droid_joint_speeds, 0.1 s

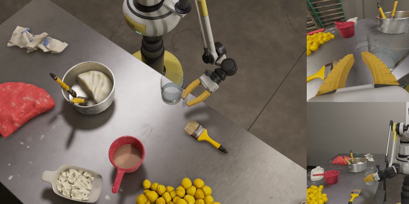R joints -78 67 153 -65 97 -89, 379 503 88, 85 -31 -42, -33 -94 4, 25. Torso joints 209. Camera 1052 842 1480, -37 -29 -88, -62 78 0

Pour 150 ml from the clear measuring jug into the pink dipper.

[0.05, 0.02, 0.03, 0.00, -0.04, -0.02, 0.78, 0.000]
